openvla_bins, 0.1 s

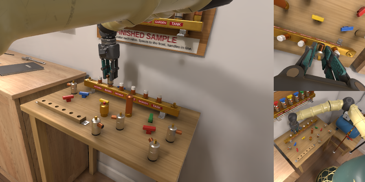R -126 -77 784, -3 87 50, -88 -27 40, 26. Camera 1131, 9 -91 -40

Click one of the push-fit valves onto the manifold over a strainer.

127 132 129 128 128 128 42
